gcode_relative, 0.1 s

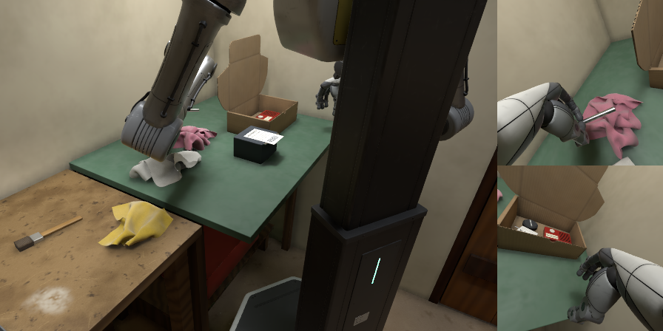R 421 -289 913, 0 0 -100, 100 1 0, 63, tips 12 11 134, 25 90 135, 7 90 135, -11 91 132. L 526 255 947, 0 0 -100, -100 -8 0, 0, tips 18 -42 122, 19 -60 124, 7 -48 70, -11 -45 61. Base. Camera -532 507 1350, 78 -38 -50, -43 -90 3

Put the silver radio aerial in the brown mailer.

T1 G91 G1 X0.0 Y0.0 Z0.0 A0.0 B0.0 C0.0 S62.9
T2 G91 G1 X-12.7 Y-9.0 Z0.5 A-0.4 B-0.1 C-2.9 S0.5
